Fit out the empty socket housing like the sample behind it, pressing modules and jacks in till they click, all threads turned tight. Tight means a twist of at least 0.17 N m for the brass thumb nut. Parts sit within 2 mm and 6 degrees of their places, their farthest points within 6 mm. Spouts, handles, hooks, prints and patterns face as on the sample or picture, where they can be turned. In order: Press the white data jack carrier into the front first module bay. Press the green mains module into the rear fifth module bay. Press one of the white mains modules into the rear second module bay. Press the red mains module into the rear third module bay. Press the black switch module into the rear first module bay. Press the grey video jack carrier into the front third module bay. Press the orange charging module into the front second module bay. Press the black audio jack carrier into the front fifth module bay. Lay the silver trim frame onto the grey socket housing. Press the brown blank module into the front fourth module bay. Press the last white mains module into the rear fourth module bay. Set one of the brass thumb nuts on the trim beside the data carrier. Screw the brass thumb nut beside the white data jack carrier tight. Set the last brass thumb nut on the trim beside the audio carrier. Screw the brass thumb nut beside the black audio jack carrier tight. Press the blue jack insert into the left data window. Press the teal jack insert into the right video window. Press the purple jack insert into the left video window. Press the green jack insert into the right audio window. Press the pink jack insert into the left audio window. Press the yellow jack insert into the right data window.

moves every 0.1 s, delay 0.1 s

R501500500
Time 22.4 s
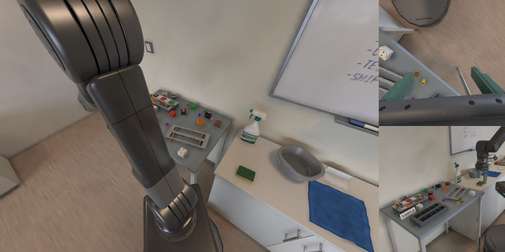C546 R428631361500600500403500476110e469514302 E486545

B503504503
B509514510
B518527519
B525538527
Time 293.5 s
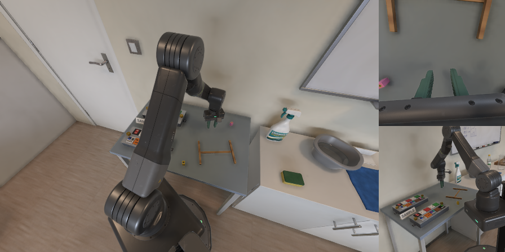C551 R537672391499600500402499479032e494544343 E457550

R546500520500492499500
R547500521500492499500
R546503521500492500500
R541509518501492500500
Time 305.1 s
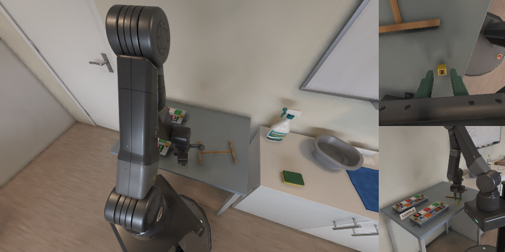C551 R493678334500600500500500400031e475529332 E457550

R499507499500499500500
R499509500
R499508500
R499504499
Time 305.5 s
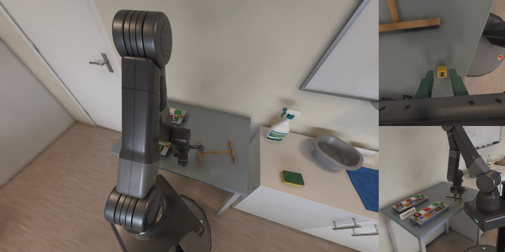C551 R492682335500600500501500400031e476532336 E457550

hold
hold
hold
R500500500500500500476
hold
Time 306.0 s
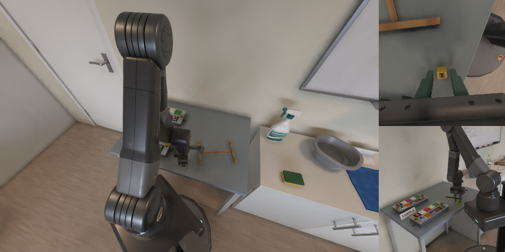C551 R492682334500600500501500400031e476532337 E457550

hold
hold
hold
hold
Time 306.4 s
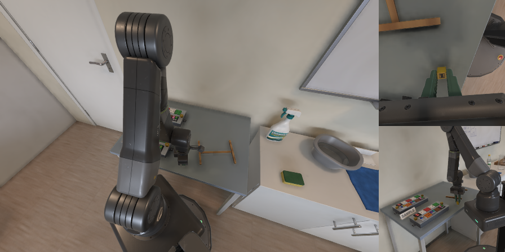C551 R492682335500600500501500400016e476533337 E457550

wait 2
R495494501500501499500
R489486504499502499500
R478475508499503499500
R470468513499504500500
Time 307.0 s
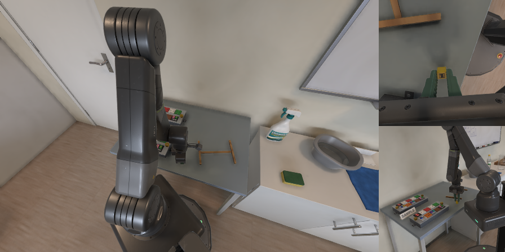C551 R489678336501600499499499400016e473530334 E457550

R462469516499504500500
R458475519498505500500
R456485519498505499500
R455494519499505499500
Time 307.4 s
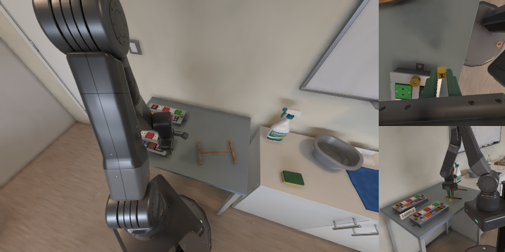C551 R473666344502600497492497400016e459520320 E457550

R455499520499505500500
R455500520498504500500
R456501520498504500500
R456501520499505500500
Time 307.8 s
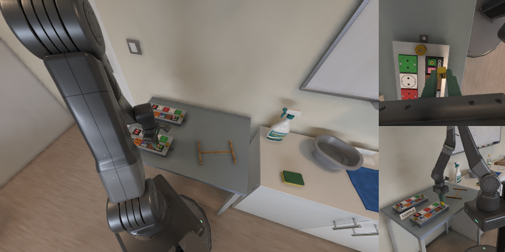C551 R451665353504600494484494401016e444522320 E457550

R456500519499505499500
R456500519499505499500
R456500519499505500500
R457501519499504500500
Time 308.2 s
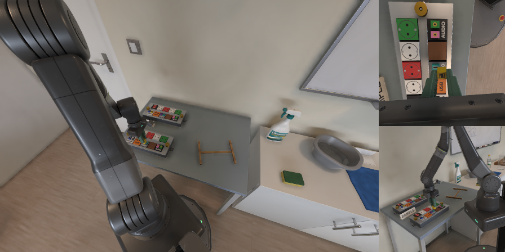C551 R432666362505600492477493403016e434526322 E457550

R461505517499504499500
R467509514499505499500
R477510510499504500500
R486509506499503500500
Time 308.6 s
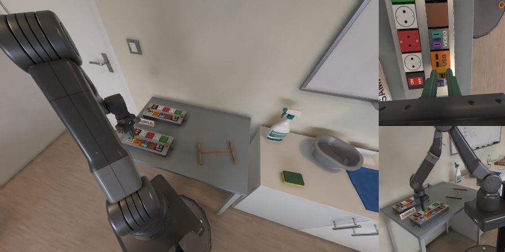C551 R418669368506599489470491405016e426532327 E457550

R494505502
hold
hold
hold
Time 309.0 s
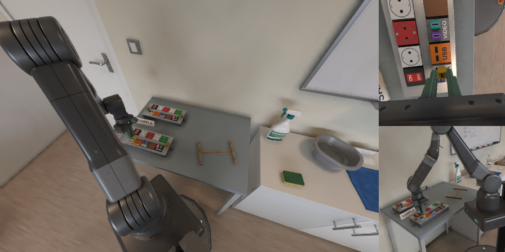C551 R416670369506599489469491405016e424533328 E457550

hold
R501501500
R501503500
R500503501
R499502502
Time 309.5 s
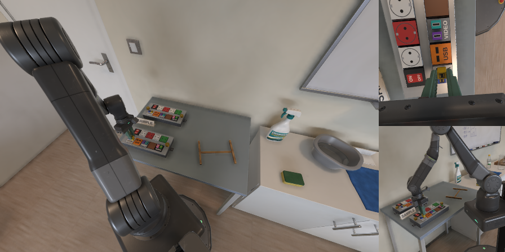C551 R416671369506599489469491405016e424534329 E457550

R499501503
R498502503501500500500
R499502501502500501500
R500502500503500501500
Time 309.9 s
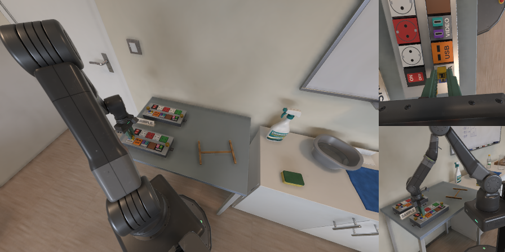C551 R415672370506599488469491405016e423535330 E457550

R500502500503500501500
hold
hold
R501504499505500503500
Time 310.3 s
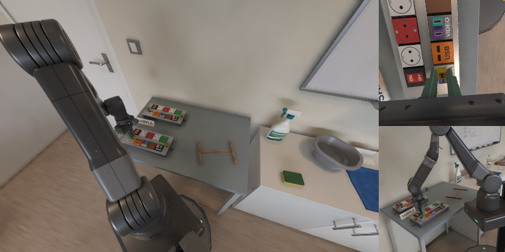C551 R415673370505599491469493405016e423535330 E457550

R502508498509500505500
R501509498507500504500
R501508499503500501500
R501508499
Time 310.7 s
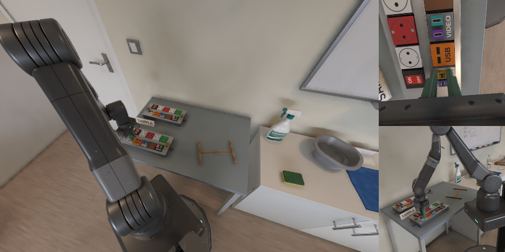C551 R416676370500600500470500405016e423534329 E457550

R501509499
R501510499
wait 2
R501504499
R501499499
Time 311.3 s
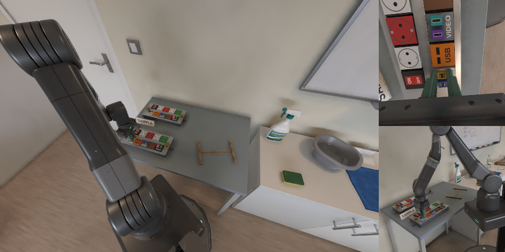C550 R415676370500600500470500405016e422535330 E457550

R501498499
hold
hold
R501498499500500500511
R501499499
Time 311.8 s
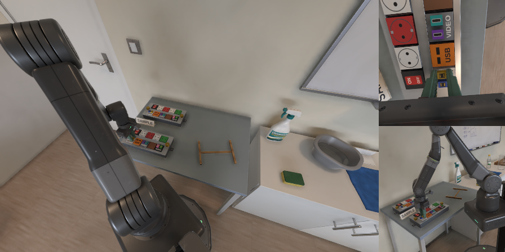C551 R416676369500600500470500405016e423534329 E457550

hold
hold
hold
hold
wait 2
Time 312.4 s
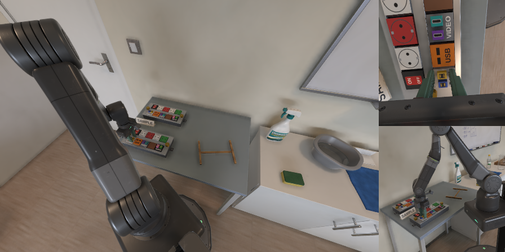C551 R416676369500600500470500405027e423534329 E457550

R500494499
R500486499
R500476499
R500469499500500500540
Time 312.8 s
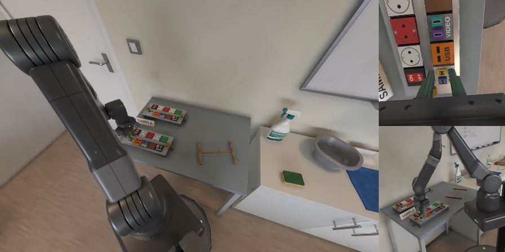C551 R416672369500600500470500405027e424533327 E457550

R501464499500500500540
R501464499500500500540
R500471500500500500540
R500480500500500500536
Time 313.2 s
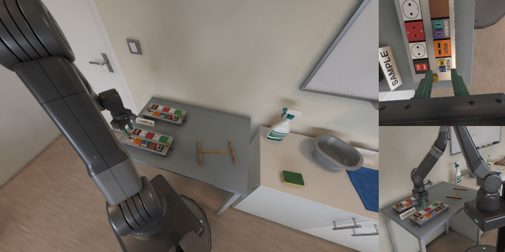C551 R416657369500600500470500405044e430525318 E457550

R500490499
hold
hold
hold
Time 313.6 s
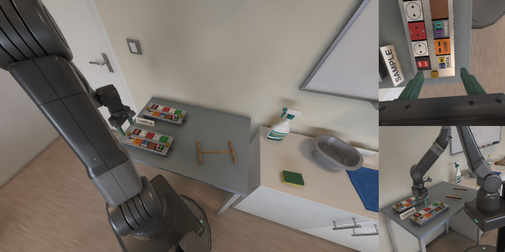C551 R416654369500600500470500405070e433522314 E457550

hold
hold
hold
hold
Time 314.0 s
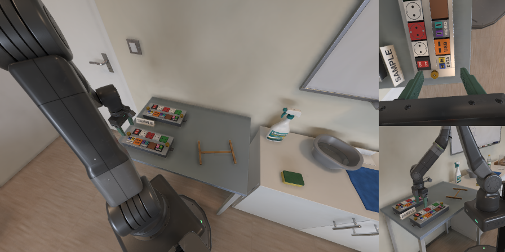C551 R416654369500600500470500405070e433522314 E457550

hold
hold
hold
hold
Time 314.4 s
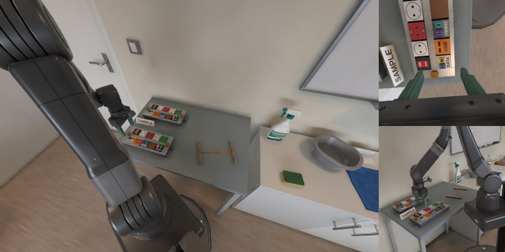C551 R416654369500600500470500405070e433522314 E457550

done
